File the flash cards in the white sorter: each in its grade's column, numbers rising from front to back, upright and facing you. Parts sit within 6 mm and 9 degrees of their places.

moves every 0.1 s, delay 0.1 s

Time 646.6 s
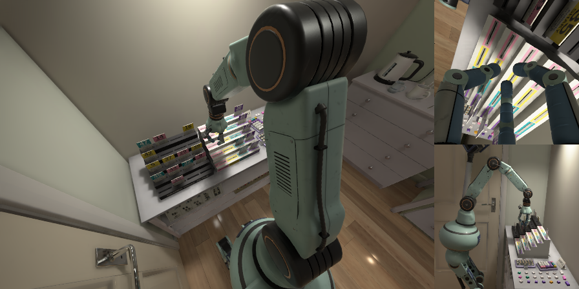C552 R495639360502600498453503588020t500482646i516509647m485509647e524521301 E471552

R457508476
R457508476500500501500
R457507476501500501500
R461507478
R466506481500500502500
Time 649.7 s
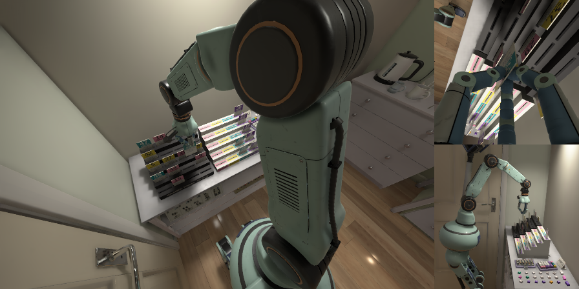C552 R476624352500600499452501588001t500490646i506504645m494504645e522518292 E471552

R540505531t500507496i492495495m507495495
R539505531500500499500
R540504531m508495495
R540504531499500499500t500507497
R541505531
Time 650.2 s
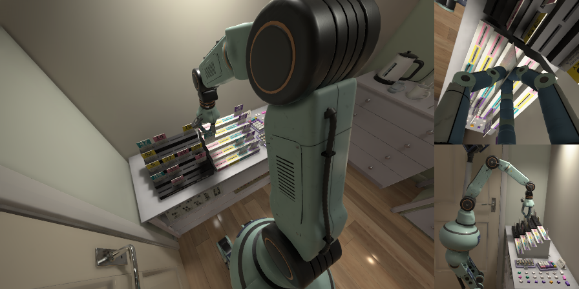C552 R498626369500600497452503588000t500490646i506504645m494504645e526520300 E471552

R541505532
R539505531
R538507530500500499500
R535508527
R531509524500501499500
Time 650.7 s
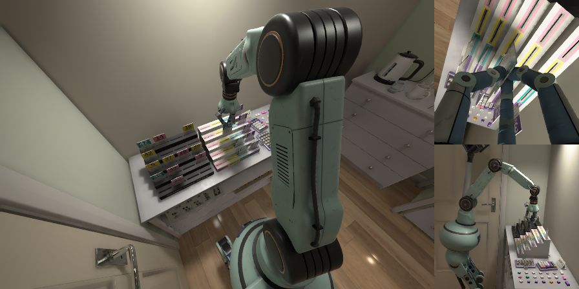C552 R519630385501600496452504588000t500491646i506504645m494504645e532526311 E471552

R522510517500501499500m507495496
R513511510
R506507505500500499500
Ri493495496
Rt500506497m507496496
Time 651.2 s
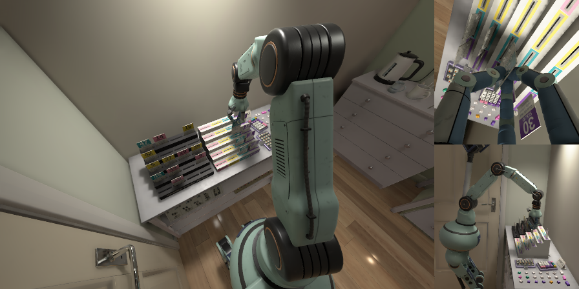C552 R526634391502600495453505588000t500491646i506504645m494504645e534530317 E471552

Ri493496496
R499502499i494496496m506496496
R500508499500499500500
R501514499
R501515499
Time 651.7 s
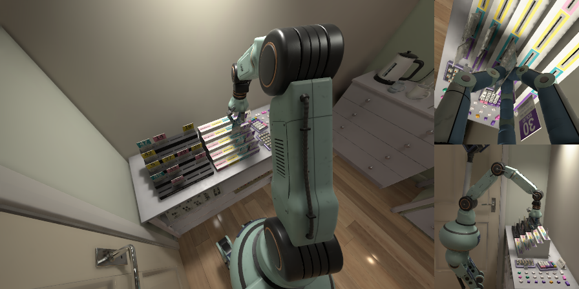C552 R526636391502600496452505588000t500491646i506504645m494504645e534531318 E471552

R500513500i493496496
R499510500m507496496
R500510500i493495496
R500512500
R500513500
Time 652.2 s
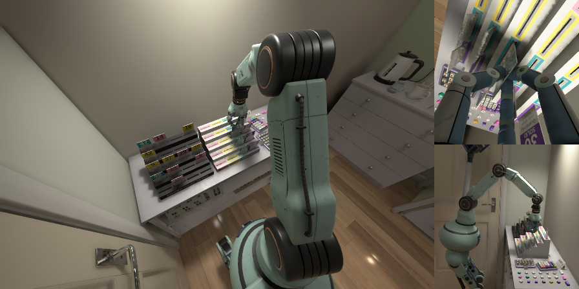C552 R526642390502600496452505588000t500491646i506504645m494504645e533533320 E471552

R500508500
Rm506496496
Ri493496496
hold
Rt500504498i495497497m505497497
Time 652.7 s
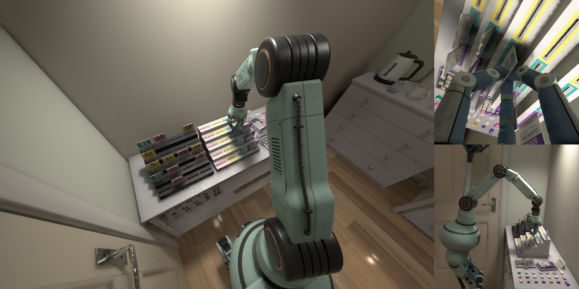C552 R526645390502600496452505588002t500489646i507505646m493505645e533534321 E471552

Rt500501499i498499499m502499499
Rt500499500i501500500m499500500
Rt500497500i503501500m497502500
Rt500495500i505502500m496503500
Rt500493500i507504501m494503501
Rt500495500m494503501
Ri504502501
Ri502501500
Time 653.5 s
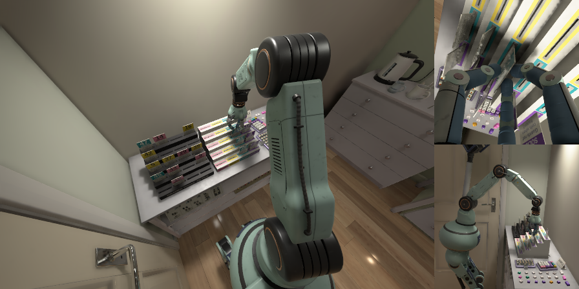C552 R526645390502600496452505588017t500482646i514508647m487508646e533534321 E471552

Rm498501501
R500498500
R500491500
R499484500i501500500
R497476498
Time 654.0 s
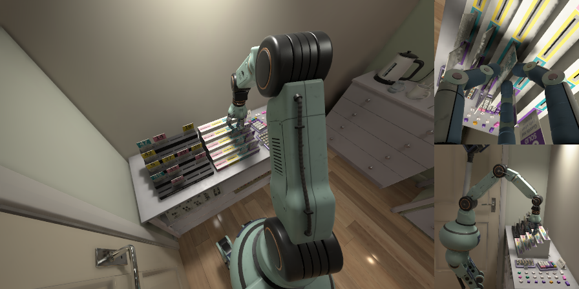C552 R526642390502600496452505588020t500482646i515509646m485509647e533532319 E471552

R492471494
R480474486
R468481478501500501500
R461490473
R458497471
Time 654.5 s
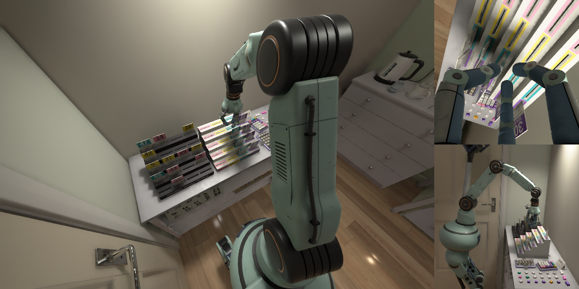C552 R511630380502600497452503588020t500482646i516509646m485509647e530525309 E471552

R457502471
R457505471
R457507471
R457508471500500501500
R458509471
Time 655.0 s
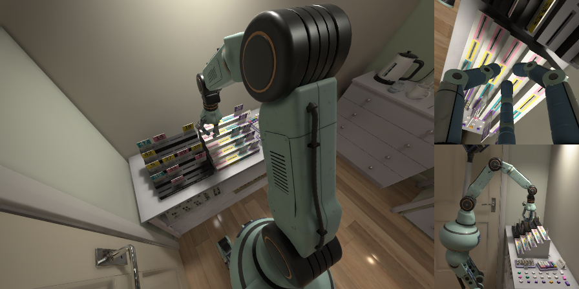C552 R490633366502600497452503588020t500482646i516509646m485509647e522522302 E471552

R458509472501500501500
R458509471
R458508471
R457509471
R457509472500500501500
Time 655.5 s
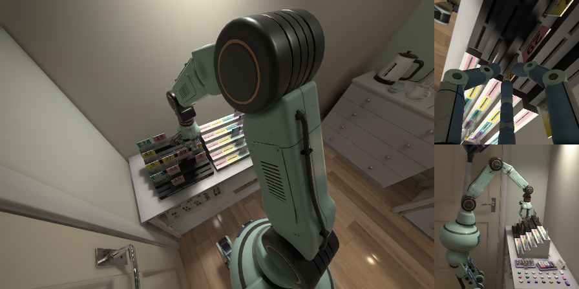C552 R467638350502600499452502588020t500482646i516509646m485509647e513523298 E471552

R457509471
R458508471
R458509471500500501500
R459508472
R462508474500500501500
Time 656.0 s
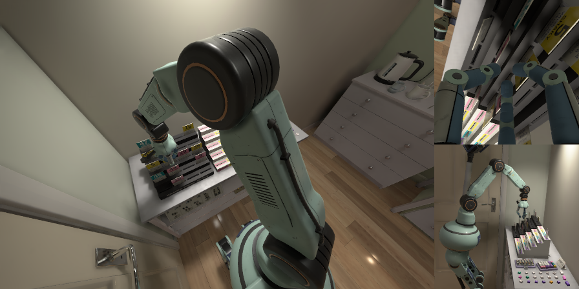C552 R444642334501600499452501588020t500482646i516509646m485509647e501528295 E471552

R467507478
R474505483500499501500
R482503488
R491502494501500501500
R498501498
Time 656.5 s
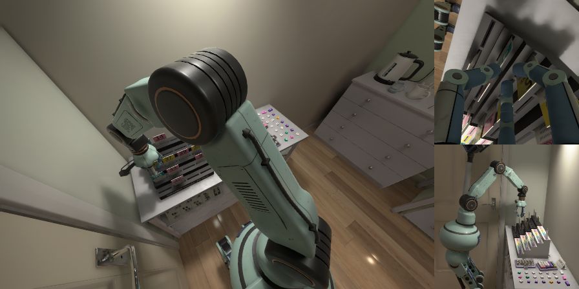C552 R432645326500600500451500587020t500482646i516509646m485509647e494531293 E471552

hold
hold
R501508499499500500500
R502516497t500504500i496498500m505497500
R502518498
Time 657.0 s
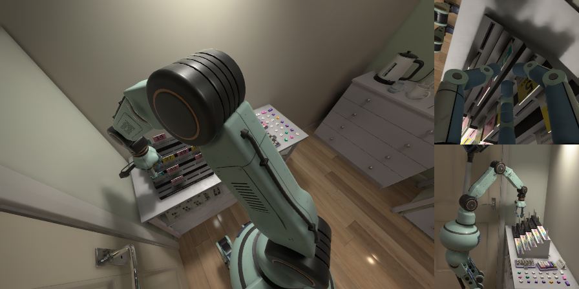C552 R432648325500600500452500587019t500483646i515508646m485509647e493532293 E471552

R501515500t500504500i496498500
R500508501t500504500i496498500m504497499
R500503500t500504500i496498500
Rt500501500i497499499m503498499
Rt500504498i493496496m507496496
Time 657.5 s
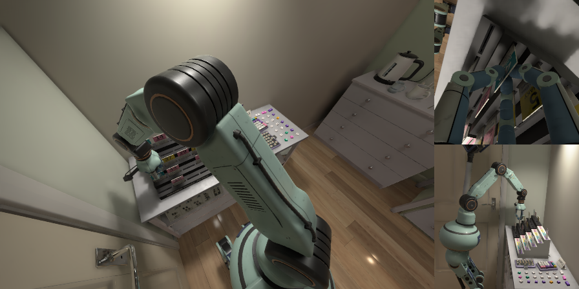C552 R432652325500600500452500587006t500489646i509506647m491505646e492534294 E471552

R500498500t500507496i490494494m511494494
R500489500t500508496m510494494
R500478500t500507497
R500466500
R501457500
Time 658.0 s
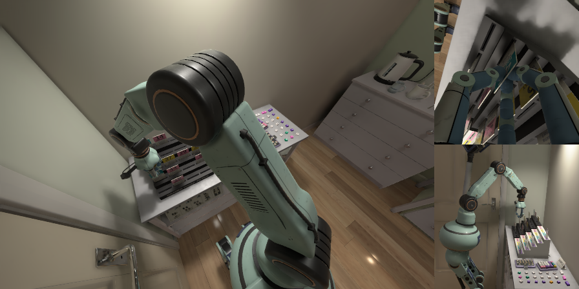C552 R432644325500600500451500587000t500490646i507504645m494503645e495530292 E471552

R504452503
R509452508
R521463518499500500500
R532478527
R539489533
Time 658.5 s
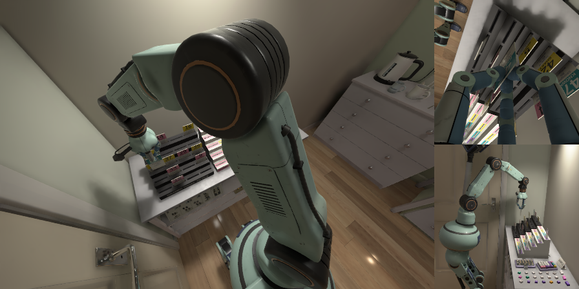C552 R443622334499600499451501587000t500490646i507504645m494503645e507522290 E471552

R540495535
R540498534500500499500
R540498535
R540497535499500499500
R541498535
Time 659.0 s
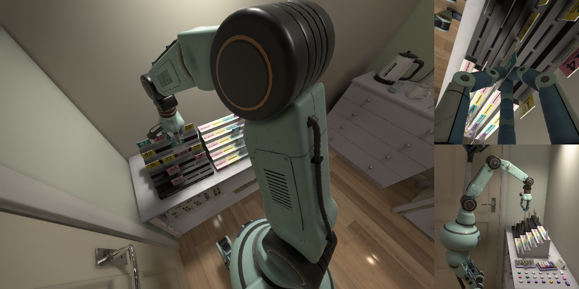C552 R462621351500600498451502587000t500490646i507504645m494503645e516520294 E471552

R541498535
R540498535
R540498534
R540498534500500499500
R541497535
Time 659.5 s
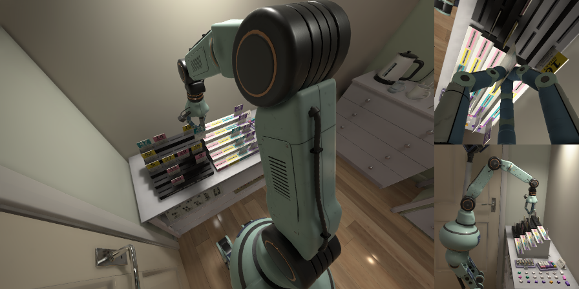C552 R485619370500600497451503587000t500490646i507504645m494503645e522522301 E471552

R541497535500501499500
R540498534
R540499534500500499500
R540501534
R539504534500500499500
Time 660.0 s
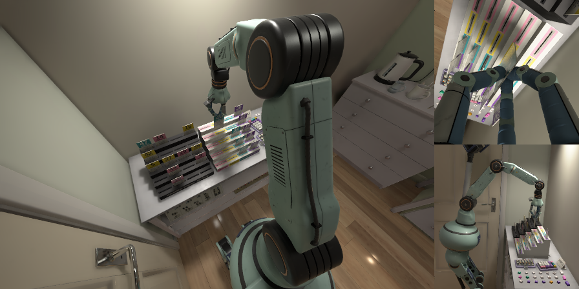C552 R507619389500600496452504588000t500490646i507504645m494503645e528527312 E471552

R535509531
R529513525500500499500
R519515516
R509515508500500499500
R503510503
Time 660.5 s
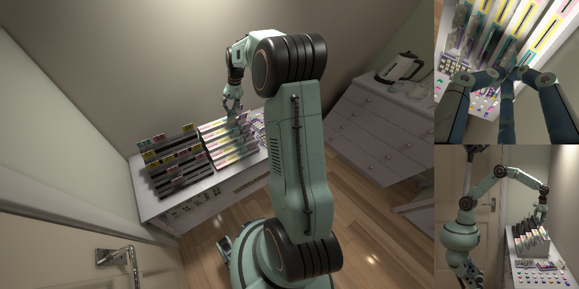C552 R520625400501600495452505588000t500490646i507504645m494503645e532535322 E471552

hold
hold
hold
R501508500500499500500
R501515499
R501515500
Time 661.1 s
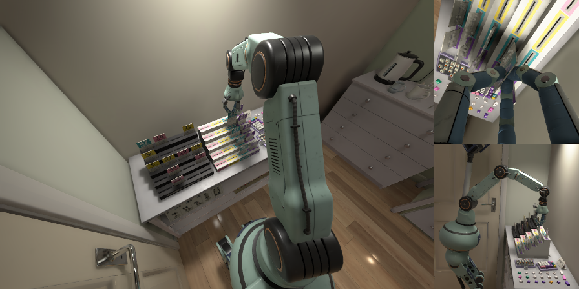C552 R521629401502600495451505587000t500490646i507504645m494503645e532536323 E471552

R500512500
R500511500
R500510500
R500512500
R500513500
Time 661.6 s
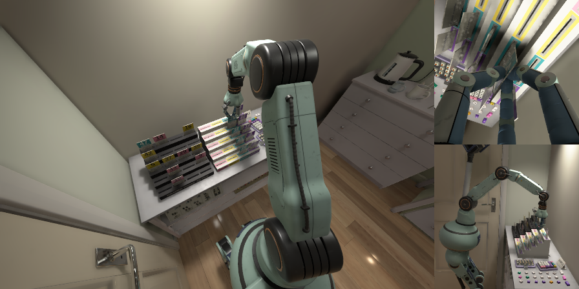C552 R521635400502600495451505587000t500490646i507504645m494503645e531538325 E471552

R500508500
hold
hold
Rt500505498i494497497m506496497
Rt500502499i498499499m502499499
Rt500499500i501500500m499500500
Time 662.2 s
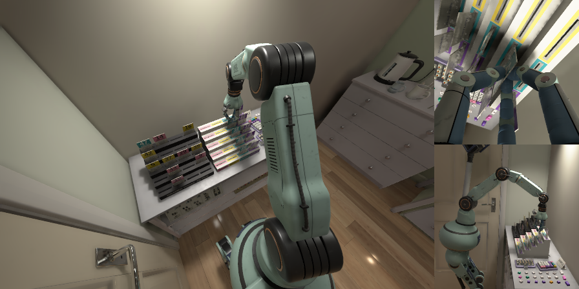C552 R521638400502600495451505587001t500490646i507504645m494504645e531538325 E471552

Rt500497500i503501500m497501500
Rt500495500i504502500m496502500
Rt500493500i506503501m493504501
Rt500496500i505503501m493504501
Ri504503501m495503501
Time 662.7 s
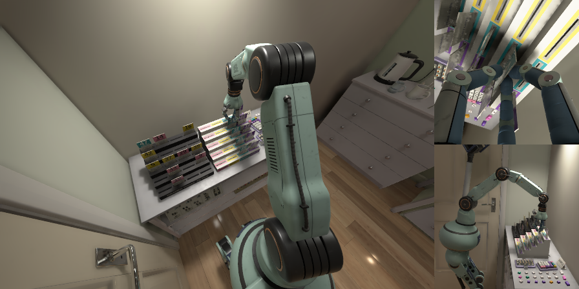C552 R521638400502600495451505587015t500482646i513507646m488507646e531538325 E471552

hold
Ri502501501
R500498500
R500491500i501500500
R499483499t500500501
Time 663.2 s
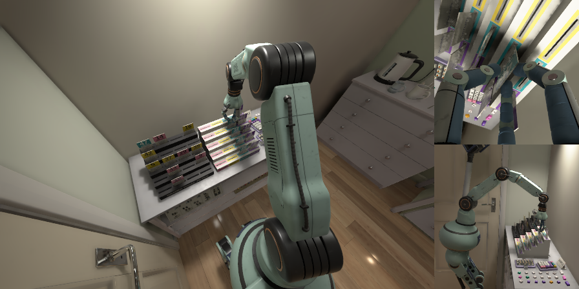C552 R521636400502600495451505587019t500482646i515509647m485509646e531538325 E471552

R494475497
R487470494m499500500
R473474488500500501500
R460481483
R453488479501500500500
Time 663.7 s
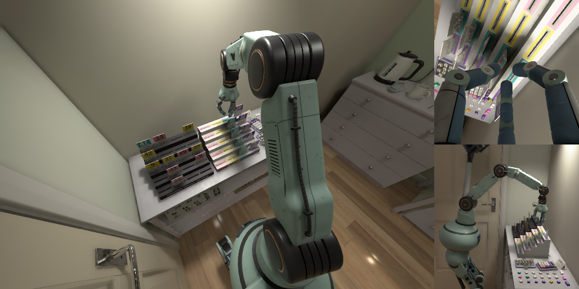C552 R509623396501600496451504587020t500482647i515509646m484509646e528532318 E471552

R450493478
R448497478
R449500478500500501500
R448500478
R448501477
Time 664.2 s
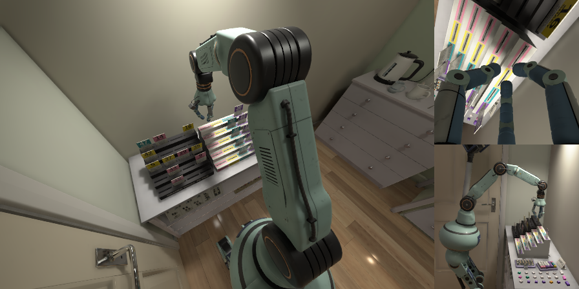C552 R479621382501600497451503587020t500482647i516509646m484509646e518530311 E471552

R448502477
R448502478501500501500
R448501478
R448501478
R449501478
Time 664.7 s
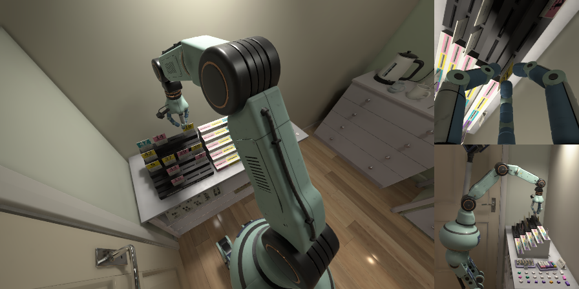C552 R453622371501600498451502587020t500482647i516509646m484509646e506533308 E471552

R448502477500500501500
R448502477
R449501478501500501500
R453501480
R459501482
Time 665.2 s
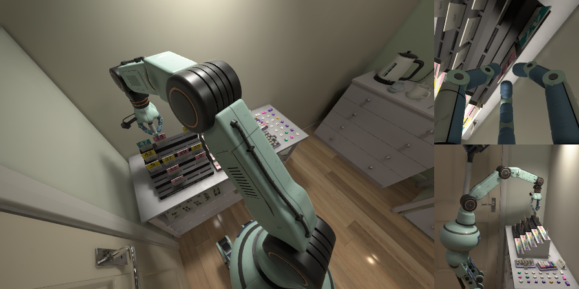C552 R424623358501600499451501587020t500482647i516509646m484509646e492542306 E471552

R469501487
R479501491501500501500
R489501495
hold
hold
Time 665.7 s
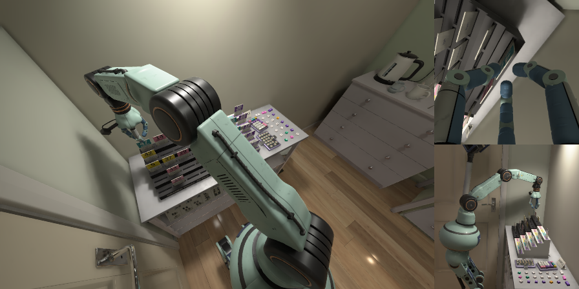C552 R416623355500600500451500587020t500482647i516509646m484509646e486547304 E471552

hold
R500508501
R500516502499501500500t500506499i496498500m504498500
R500518502
R500515501500500500500t500505500i496498500
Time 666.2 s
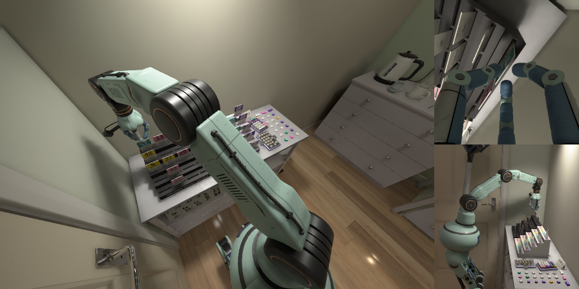C552 R416629355500600499452501588013t500487646i513508647m487507646e485549305 E471552

R500508500t500503500i496498500m504498500
Rt500501500i498499500m502499500
Rt500503499i495497498m504498498
Rt500507497i492495495m508495495
R500498500t500509496i490494494m510494494
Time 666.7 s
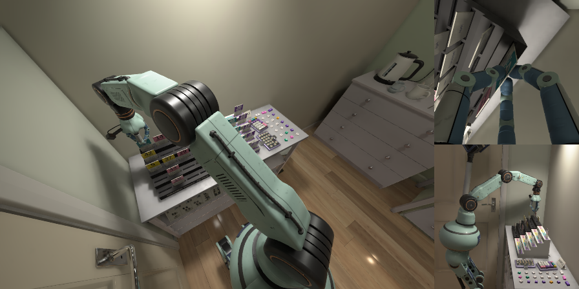C552 R416631355500600500452500588002t500491646i507505645m493505644e485549306 E471552

R500489500m508495496
R500478500m507495496
R500466500
R501458500
R505453502
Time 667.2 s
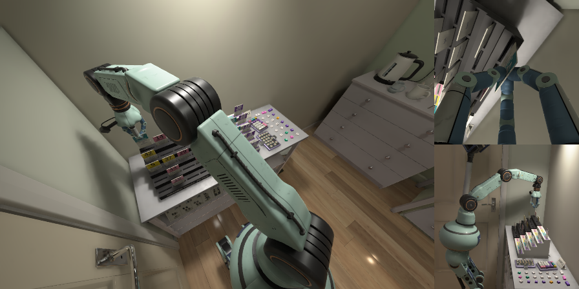C552 R416617355500600500452500588000t500491646i506505644m494505644e486546304 E471552

R511453506
R524467513
R537483521499500499500
R545495525
R546501526
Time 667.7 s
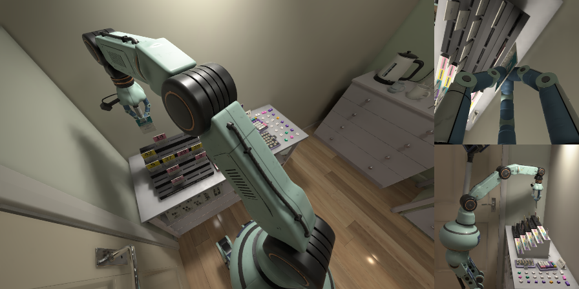C552 R431602364500600499452501588000t500491646i506505644m494505644e495539306 E471552

R547503526
R546503525499500500500
R546504526
R546504526
R546503526500500499500
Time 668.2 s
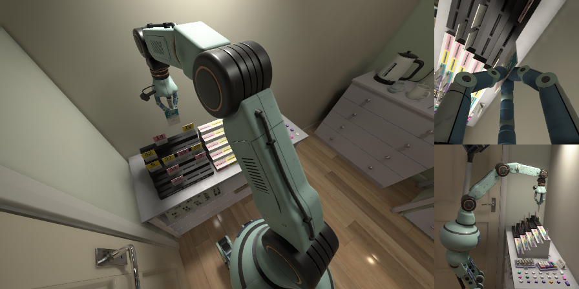C552 R458604379500600498452502588000t500491646i506505644m494505644e508533309 E471552

R546503525
R547503526499500499500
R546503526
R546504526
R546504526500500499500
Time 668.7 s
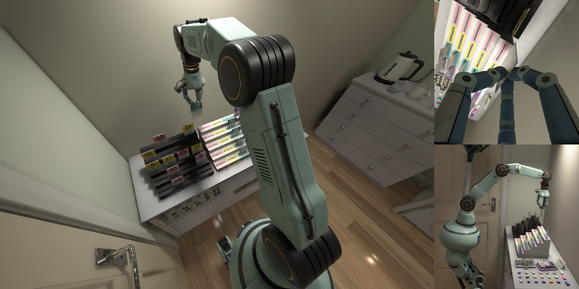C552 R481606392500600496452503587000t500491646i506505644m494505644e518533315 E471552

R546504526
R545505526
R545508525500500499500
R544512525
R538518521
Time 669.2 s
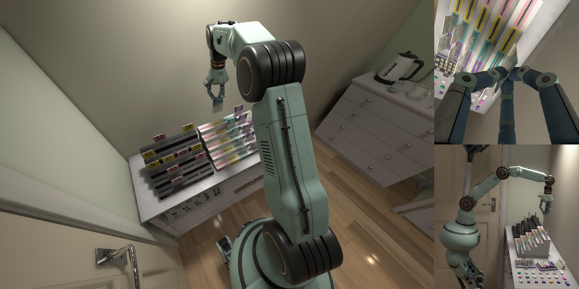C552 R506610406501600496452504587000t500491646i506505644m494505644e526538324 E471552

R530522517499500499500
R518521510
R508518505
R503510501
hold
